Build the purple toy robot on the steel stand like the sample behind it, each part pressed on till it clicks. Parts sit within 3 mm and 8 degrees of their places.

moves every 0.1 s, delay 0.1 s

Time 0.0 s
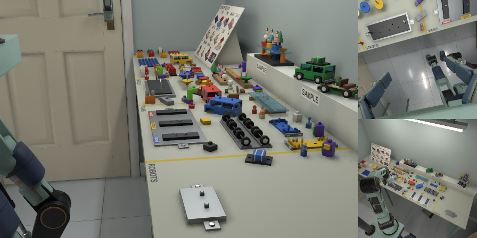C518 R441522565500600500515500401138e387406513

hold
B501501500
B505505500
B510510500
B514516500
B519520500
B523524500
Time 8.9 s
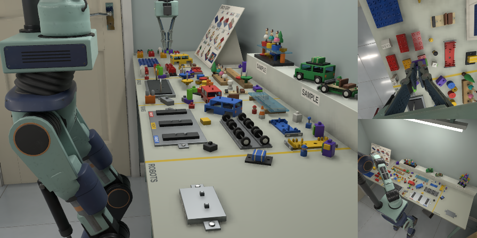C518 R481557677500600500598500518006e456458598

hold
hold
hold
R500497500
R500484499
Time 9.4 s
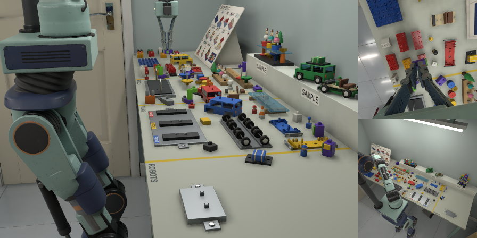C518 R481557677500600500598500518006e456458598

R500471495
R502465478500502500500
R504471459500504500500
R505483444500507500500
R505496437499510501500
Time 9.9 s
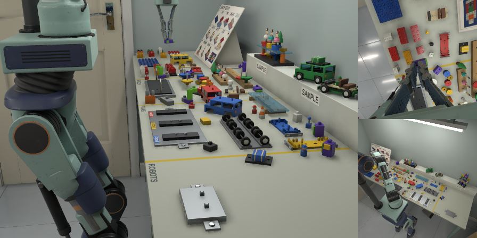C518 R482544667500600501599500515006e456443589

R505503436499513501500
R505504434499516501500
R505504433499520501500
R505504435498522501500
R505504435498524500500
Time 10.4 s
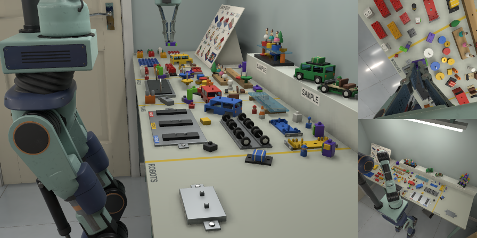C518 R485544632500600502599500488006e454422568

R505504434499526500500
R505504434499526500500
R506504435499525501500
R506503436499525501500
R505503435499526500500
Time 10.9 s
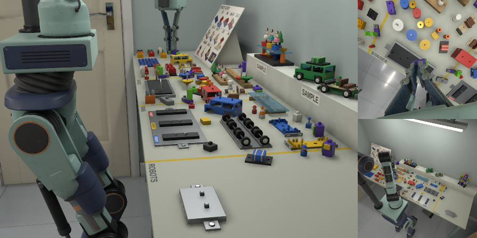C518 R488546597500600501582501443006e449412551

R505503435499526500500
R505504435499525500500
R505504434499526500500
R505504436499525500500
R505504435499525501500
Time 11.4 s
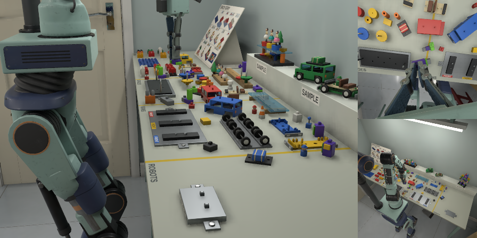C518 R492548561500600501545501411006e445407538

R506503435499525501500
R505503435499525500500
R505504435498526500500
R505504436498525500500
R506504435499525500500e516505489
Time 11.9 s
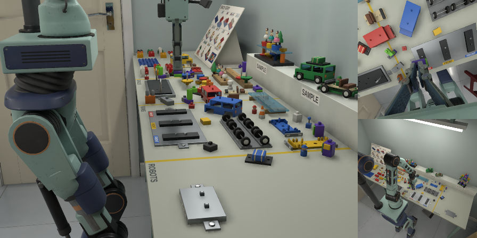C518 R494550525500600501498501400006e447407528

R506504435499525500500
R506504433498526500500
R505504433498526500500
R505503434499526500500
R505503435499525500500
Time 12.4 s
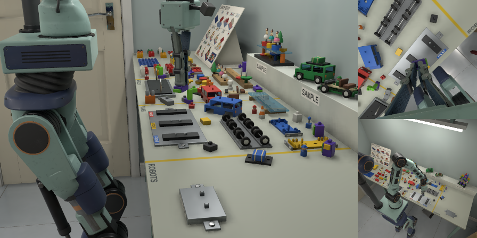C518 R498552489500600501451501413006e458411519

R505504435499525500500
R505504435499526500500
R505504435499525500500
R505503435499524499500
R505503436499523499500
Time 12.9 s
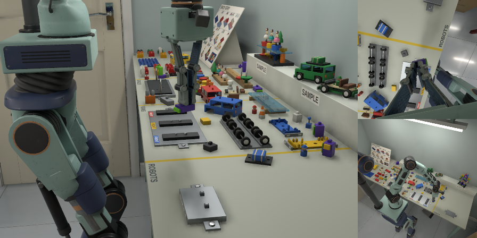C518 R501554453499600501416500446006e471421505

R504504436499520500500
R504504435499516500500
R505506436499513499500
R504510438499510499500
R504523450499507499500
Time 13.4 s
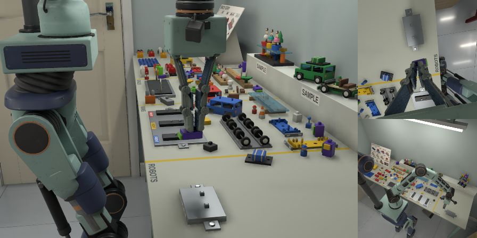C518 R504557418499600501402500479006e480437485

R503536463499504499500
R502536481
R501527495e507518494
R501514501498500500500e506508501
Re502501502
